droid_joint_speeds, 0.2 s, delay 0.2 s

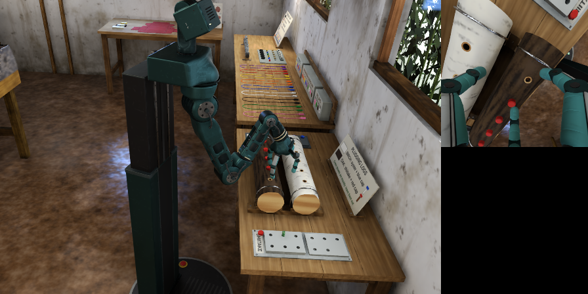R joints -46 16 132 -18 -110 -165, 352 236 181, 0 0 -100, -94 -33 0, 104, tips 0 -64 152, 51 29 153, -50 29 152. Torso joints 692. Base. Camera 533 -1090 1063, -27 81 -51, 94 35 5

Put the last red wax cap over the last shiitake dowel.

[0.22, -0.02, 0.02, -0.12, 0.01, 0.03, 0.51, 0.000, 0.026, 0.000, -0.029, -0.017, 0.000, 0.028, -0.016, 0.000, 0.000, 0.000, 0.000, 0.00]
